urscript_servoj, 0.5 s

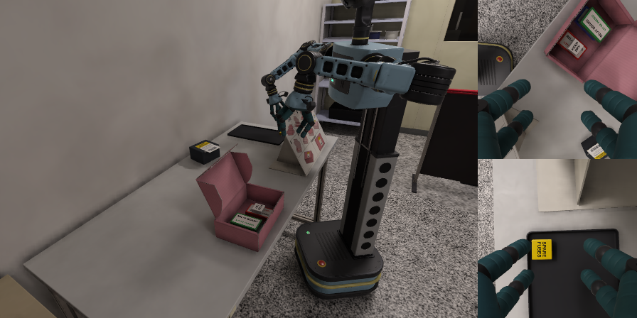R joints 63 94 -90 114 -80 77 143, 276 -379 954, -31 23 -92, 60 80 0, 52, tips 18 -34 131, 19 34 131, -19 34 131, -19 -34 131. L joints 135 82 -123 131 -87 87 54, 396 297 1145, 21 0 -98, 97 11 21, 52, tips 19 34 131, 19 -34 131, -19 -34 131, -19 34 131. Torso joints 809. Base. Camera 627 1117 1501, -5 -88 -48, -100 8 -5
servoj([1.0939, 1.6324, -1.5677, 1.9967, -1.4006, 1.3486, 2.5042]) # right
rq_move(137) # right
set_thumb([0.018, -0.034, 0.131]) # right
set_index([0.019, 0.034, 0.131]) # right
set_middle([-0.019, 0.034, 0.131]) # right
set_ring([-0.019, -0.034, 0.131]) # right
servoj([2.3561, 1.4290, -2.1493, 2.2920, -1.5196, 1.5145, 0.9477]) # left
rq_move(135) # left
set_thumb([0.019, 0.034, 0.131]) # left
set_index([0.019, -0.034, 0.131]) # left
set_middle([-0.019, -0.034, 0.131]) # left
set_ring([-0.019, 0.034, 0.131]) # left
set_torso([0.809])
set_base([0.000, 0.000, 0.0000])

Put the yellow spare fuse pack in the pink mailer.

servoj([1.0486, 1.7318, -1.5969, 2.0647, -1.4182, 1.2883, 2.4608]) # right
rq_move(136) # right
servoj([2.3557, 1.4277, -2.1495, 2.2911, -1.5203, 1.5137, 0.9480]) # left
set_thumb([0.019, 0.035, 0.131]) # left
set_index([0.019, -0.035, 0.131]) # left
set_ring([-0.019, 0.035, 0.131]) # left
